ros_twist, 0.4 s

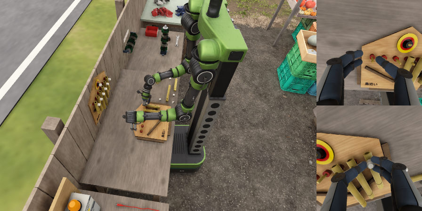R 381 -60 867, -3 -6 -100, -41 -91 6, 8, tips 0 -13 144, 12 12 146, -12 13 146. L 460 194 912, 0 0 -100, -16 -99 0, 29, tips 0 24 145, 12 -23 147, -12 -23 146. Base. Camera 346 1009 2225, -4 -61 -79, -100 1 4

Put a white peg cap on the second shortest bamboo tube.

right_twist: {linear: {x: 0.000, y: -0.002, z: 0.002}, angular: {x: 0.00, y: 0.00, z: 0.00}}
right_gripper: {position: 0.016}
right_thumb: {thumb_x: 0.000, thumb_y: -0.034, thumb_z: 0.011}
right_index: {index_x: 0.000, index_y: 0.030, index_z: 0.008}
right_middle: {middle_x: 0.000, middle_y: 0.033, middle_z: 0.010}
left_twist: {linear: {x: 0.000, y: 0.000, z: 0.000}, angular: {x: 0.00, y: 0.00, z: 0.00}}
left_gripper: {position: 0.030}
left_thumb: {thumb_x: 0.000, thumb_y: 0.000, thumb_z: 0.000}
left_index: {index_x: 0.000, index_y: 0.000, index_z: 0.000}
left_middle: {middle_x: 0.000, middle_y: 0.000, middle_z: 0.000}
cmd_vel: {linear: {x: 0.000, y: 0.000}, angular: {z: 0.000}}
